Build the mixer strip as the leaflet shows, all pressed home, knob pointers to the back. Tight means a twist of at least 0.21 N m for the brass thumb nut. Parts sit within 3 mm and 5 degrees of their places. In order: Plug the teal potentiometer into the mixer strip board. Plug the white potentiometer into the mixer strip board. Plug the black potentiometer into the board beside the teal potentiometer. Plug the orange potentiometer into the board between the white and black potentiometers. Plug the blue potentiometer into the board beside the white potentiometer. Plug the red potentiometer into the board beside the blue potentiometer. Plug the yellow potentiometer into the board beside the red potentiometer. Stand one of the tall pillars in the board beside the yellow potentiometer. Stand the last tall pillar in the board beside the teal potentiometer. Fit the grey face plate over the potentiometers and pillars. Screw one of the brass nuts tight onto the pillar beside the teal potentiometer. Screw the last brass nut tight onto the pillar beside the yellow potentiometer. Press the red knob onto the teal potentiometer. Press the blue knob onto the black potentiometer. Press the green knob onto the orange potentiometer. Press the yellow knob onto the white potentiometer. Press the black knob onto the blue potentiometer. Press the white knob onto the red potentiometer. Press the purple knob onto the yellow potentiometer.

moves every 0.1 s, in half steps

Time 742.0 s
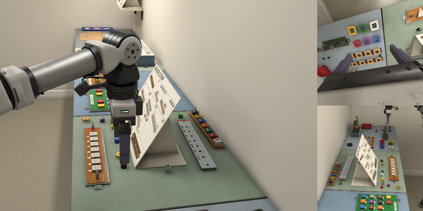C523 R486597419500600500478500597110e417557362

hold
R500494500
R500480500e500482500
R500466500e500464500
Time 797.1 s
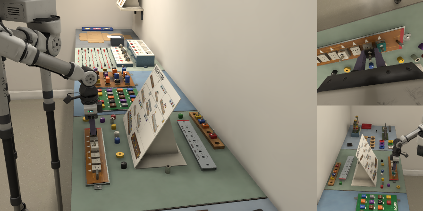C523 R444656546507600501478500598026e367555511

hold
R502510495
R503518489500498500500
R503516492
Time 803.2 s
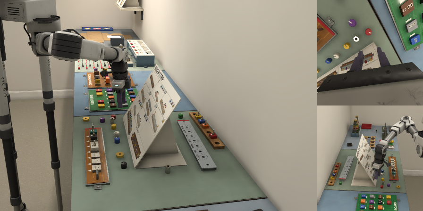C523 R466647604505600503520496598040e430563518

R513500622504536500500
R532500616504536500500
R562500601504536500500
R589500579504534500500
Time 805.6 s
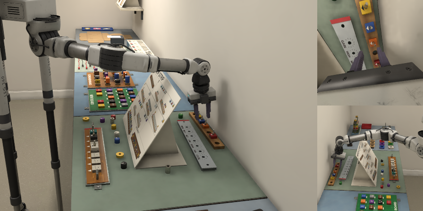C523 R556650582515599503596485522040e463580548

R500500500
hold
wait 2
R498502501e506452511
Re508426519
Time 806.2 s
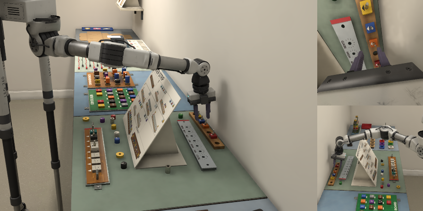C523 R556650582515599503596484522040e463576549

Re508434523
R499500498e505448522
R499502498501500502500e509454529
R499500498e507456530
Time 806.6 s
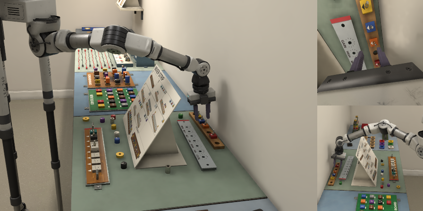C523 R556650582515599503596485522040e465564554

Re508460532
R499500498e506462533
Re503476523
hold
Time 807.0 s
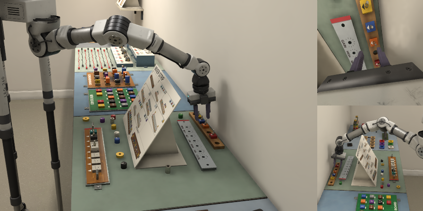C523 R556650582515599504596484522040e466556561

hold
hold
R517502516
R533508528e521542523
R526538524e516562509
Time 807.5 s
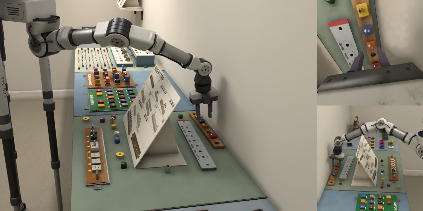C523 R560650585515599504596485522040e468560563

R508562507e511566494
R500552500e504550491
R500526500e502526495
Re500510496
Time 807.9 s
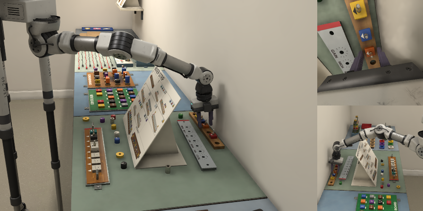C523 R561660586515599504596485522040e470571562

R500502500
hold
R502500499500500500460
hold
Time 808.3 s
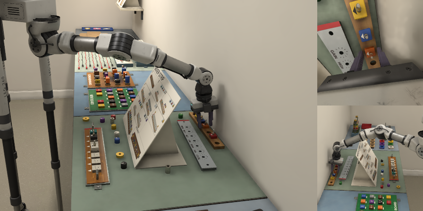C523 R561661586515599503596485522040e470571562

R500500500
hold
hold
hold
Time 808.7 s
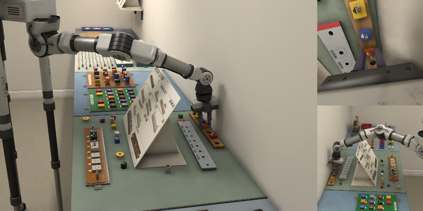C523 R561661586515599504596485522026e470572562

hold
hold
R498476501
R493452499
R472444494
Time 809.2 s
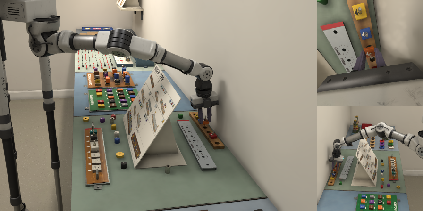C523 R560654585515599503596484522026e469568561

R447454498e466442452
R435466527e467448459
R435480566e479466477
R442490596e494478501
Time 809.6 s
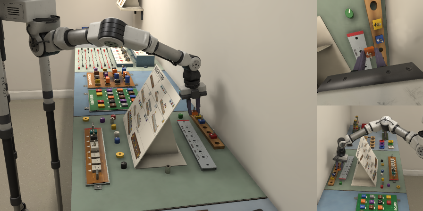C523 R546648594515599503596484522026e463557553

R449498608e507484521
R451500616500500500500e512494527
R451500616e517502532
R446500612
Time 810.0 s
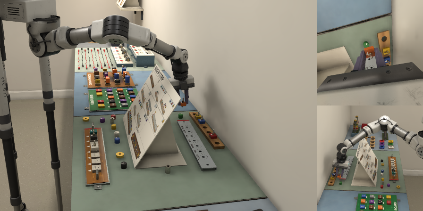C523 R535648619515599503596484522026e465555558

R436500606
R418500589e506492520
R400500564e498498496
R385500531e487504466
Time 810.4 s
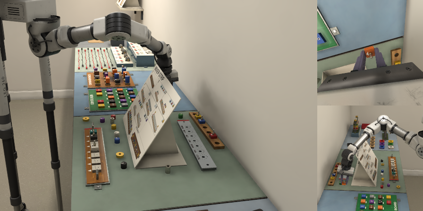C523 R516648636516599503596484522026e466553563

R378498505e478496455
R375498487e473504444
R377498477e469498446
R379500469e467514438
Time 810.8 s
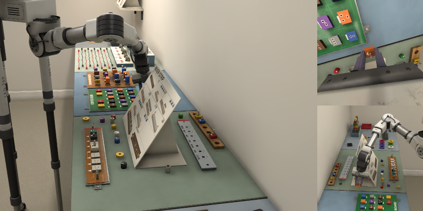C523 R490648633516599503596484522026e461553552

R384498460e463512438
R397500437e447498430
R415500416e428490418
R445500396e404512399
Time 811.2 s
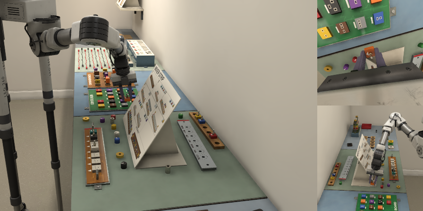C523 R469648618516599503596484522026e449553537

R474500382e384512396
R494500377
R500500376500500500500
R495500376e365496442
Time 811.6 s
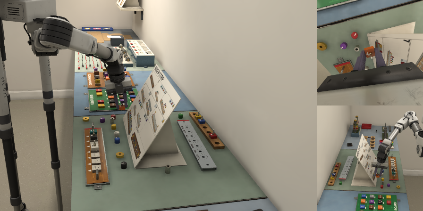C523 R468648591515599504596484522026e423553518

R487500378e358520446
R477502379e358514462
R466502380e362494482
R456500383
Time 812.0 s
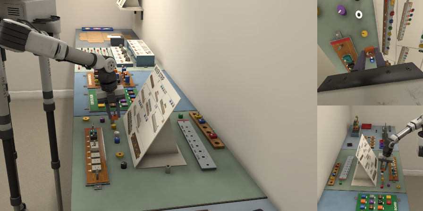C523 R462648565515599504596484522026e392555509

R450498388
R448500392
R450502397500498500500
R458512416
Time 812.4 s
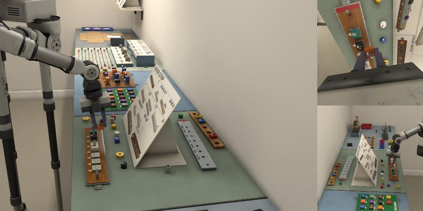C523 R450648541515599504596484522026e366552512

R469524437
R483530464
R494530485
R499518498
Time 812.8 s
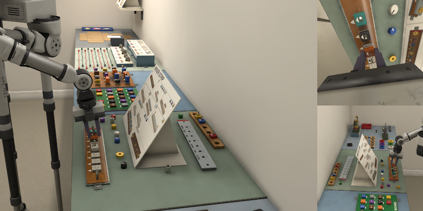C523 R447654535515599504596484523026e359555513

hold
hold
R498506501
R498512501
R500514500
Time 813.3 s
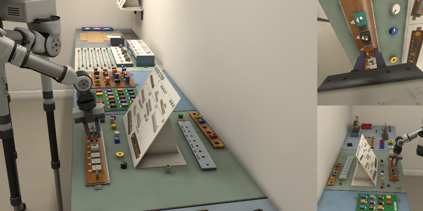C523 R447656535515599504596484523026e360556513

R500512500
R500510500
R500510500
R500510500
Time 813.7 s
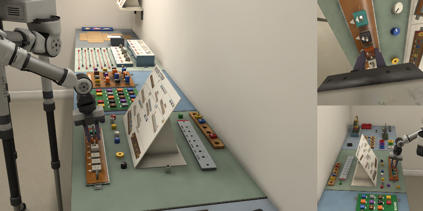C523 R447658535515599504596485523027e360558512

R500510500
hold
R500510500501502502500
hold
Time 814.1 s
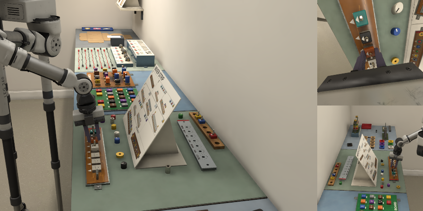C523 R447658535515599503596485522026e361558512

hold
R500502500500500500500
R500496500
R499494498501500502500
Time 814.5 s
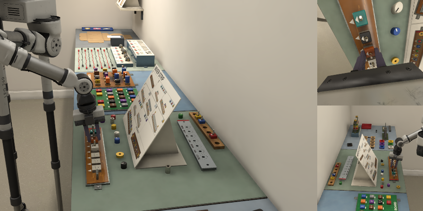C523 R447658535515599503596485522026e361557512

R499496498499500503500
R501502497499500503500
R502508499
R500510500
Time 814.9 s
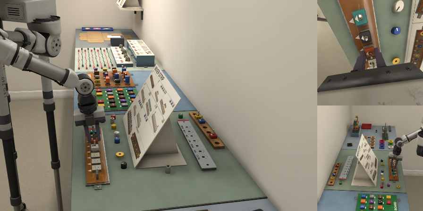C523 R447659534513599503597487522026e362557512

R498510501
hold
hold
hold
R500508500
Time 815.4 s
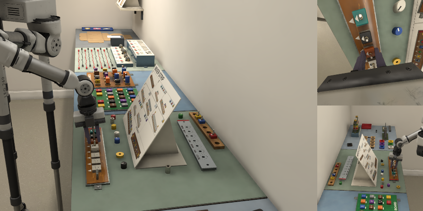C523 R447660534513599503597486522026e362558512

R500516500
R500520500
R500526500
R500526500
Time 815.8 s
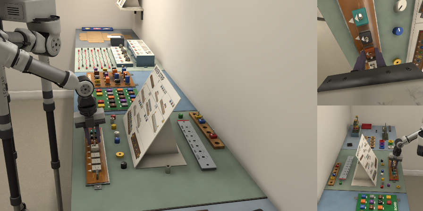C523 R447660534513599502597487522027e363559511

hold
R500516500
R500508500
R501506502
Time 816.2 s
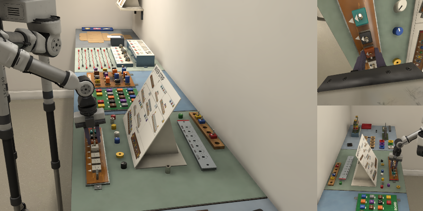C523 R447660534513599503597487522026e363558511

hold
hold
R500504500
R500500500
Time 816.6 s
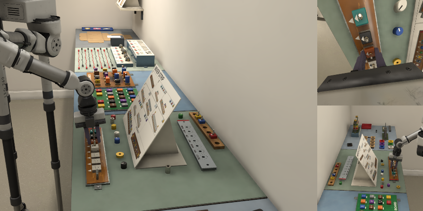C523 R447660534512599502597487522026e363558511

hold
R500498500
hold
hold
R500498500502500499510
R500498500502500499509
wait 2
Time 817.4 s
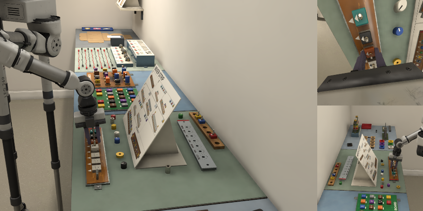C523 R447660534512599503597487522033e363558511

hold
hold
R501486502
R500462500
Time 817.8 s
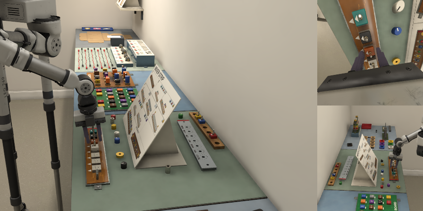C523 R447658535513599503597487522035e362557512

R503448505500500500505
R507448514e493480508
R521460541500504500500e510514493
R536478573498512501500e552524479
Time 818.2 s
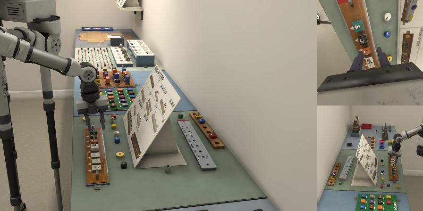C523 R450648541513599503597487519040e362554513

R550492598499522503500
R554498612499534503500
R552500615500546504500
R547500615501560506500
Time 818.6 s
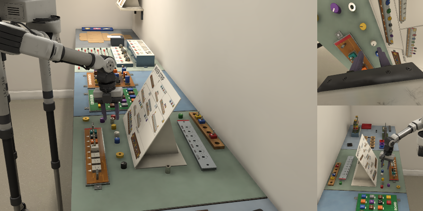C523 R461647565510599499599490492040e388557508

R540500619501568506500
R530502622501572506500
R519502626503576505500
R506500628505576504500
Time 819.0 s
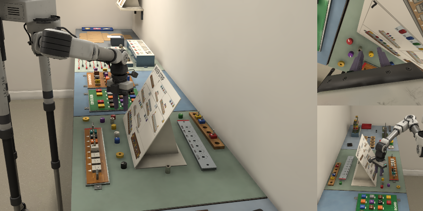C523 R467647592505600497581494441040e422561515

R500500629505576504500
R502500628505576504500
R518500624506574503500
R545500614506574503500
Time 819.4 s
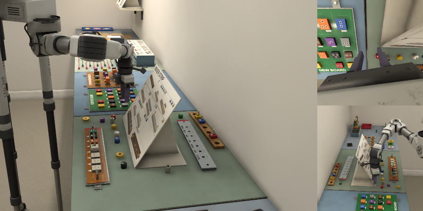C523 R470647620500600499538499408040e448567531

R575500594508576503500
R603500570507576501500
R618500548506574499500
R627500535507574496500
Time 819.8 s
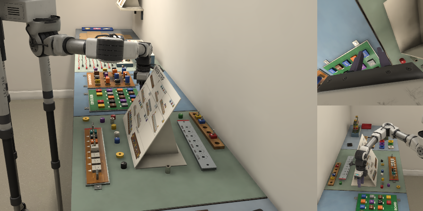C523 R492647634500600504483504402040e461571546

R632500523507574496500
R634500513507574496500
R631502496506576494500
R630500472505576493500
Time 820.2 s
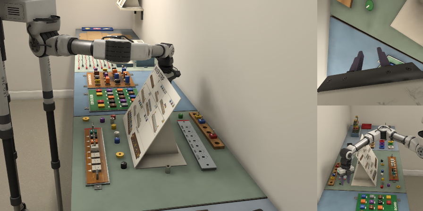C523 R519647636506600507434509426040e467574556

R620500441503572492500
R605500415503568492500
R589500399503560494500
R577500389502548495500
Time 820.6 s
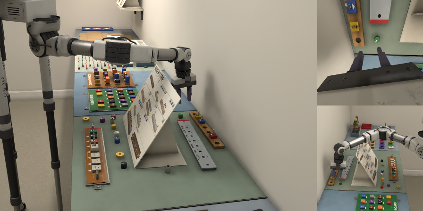C523 R541647619513599505407514465040e467575556

R567500395500534496500
R556502409500520496500
R541508433499510498500
R526514455499504498500
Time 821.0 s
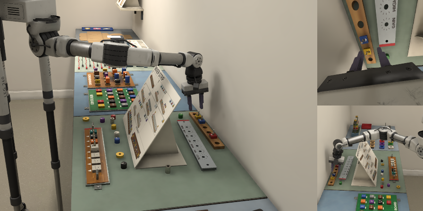C523 R551649601515599504404515478040e465577553

R515512476
R506506490
R500502500500500500500
hold
R500500500
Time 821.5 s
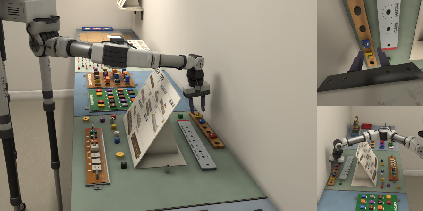C523 R552650599515599504404516478040e465578553

hold
R500500500e501468506
Re503440514
R499500498e505432522
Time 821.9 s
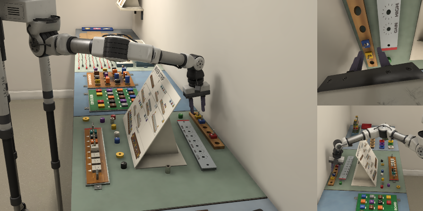C523 R553650599516599504404516478040e466572554

Re504440525
R499500498e503444528
Re504446534
R499500498e506452537
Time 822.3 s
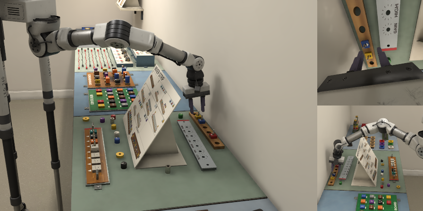C523 R552650599516599504404516478040e467560560

Re505456540
R499500498e504466534
Re502480521
hold
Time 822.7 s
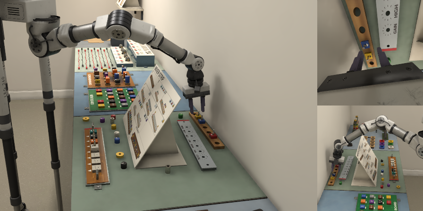C523 R552650599516599504404516477040e467552567

R500500500
hold
hold
R522504495499502503500e510532502
R540512490e518558504
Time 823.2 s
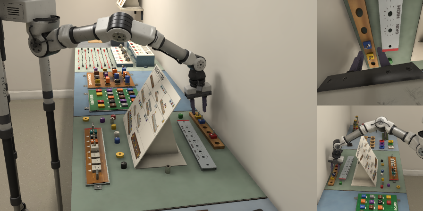C523 R556650598515599503404515478040e468555567

R529540491e517568498
R510562497e511566490
R500552500e502548487
R500526500e502524495
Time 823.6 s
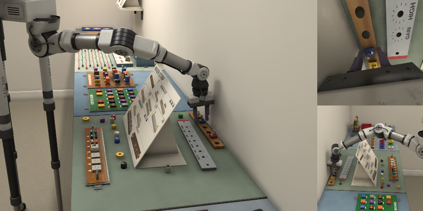C523 R558660597514599503403515478040e471568566

Re502508499
R501502502
R500500500
R500500500500500500460
hold
